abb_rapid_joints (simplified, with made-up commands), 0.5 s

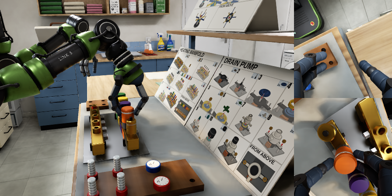R joints -25 7 106 -28 -87 -135, 512 -72 125, -4 2 -100, -90 43 5, 34, tips 0 -24 144, 12 27 147, -12 28 147. L joints 27 -3 125 -20 -86 -152, 410 431 163, 0 0 -100, 51 86 0, 60, tips 0 39 145, 12 -38 147, -12 -38 147. Torso joints 736. Base. Camera 403 -755 377, 23 93 -30, 97 -25 -2
T_ROB_R: MoveAbsJ [-24.8,7.1,106.3,-27.7,-87.5,-134.9], v10, fine, tool0;
T_ROB_R: g_MoveTo 34.4;
T_ROB_R: Set_thumb [0.0,-24.0,144.4];
T_ROB_R: Set_index [11.5,27.2,147.1];
T_ROB_R: Set_middle [-11.5,27.7,147.2];
T_ROB_L: MoveAbsJ [26.9,-3.4,124.9,-20.3,-86.3,-152.5], v10, fine, tool0;
T_ROB_L: g_MoveTo 60.0;
T_ROB_L: Set_thumb [0.0,39.2,145.2];
T_ROB_L: Set_index [11.5,-38.0,146.6];
T_ROB_L: Set_middle [-11.5,-37.8,146.7];
Set_torso [735.6];
Set_base [0.0,0.0,0.0];

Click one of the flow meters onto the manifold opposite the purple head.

T_ROB_R: MoveAbsJ [-21.4,7.7,115.7,-27.4,-95.5,-140.5], v150, fine, tool0;
T_ROB_R: g_MoveTo 0.0;
T_ROB_R: Set_thumb [0.0,-11.2,139.5];
T_ROB_R: Set_index [11.5,13.9,142.8];
T_ROB_R: Set_middle [-11.5,13.9,142.9];
T_ROB_L: MoveAbsJ [26.8,-3.5,124.9,-20.4,-86.3,-152.4], v10, fine, tool0;
T_ROB_L: g_MoveTo 60.4;
T_ROB_L: Set_thumb [0.0,39.5,145.2];
T_ROB_L: Set_index [11.5,-38.3,146.7];
T_ROB_L: Set_middle [-11.5,-38.2,146.7];
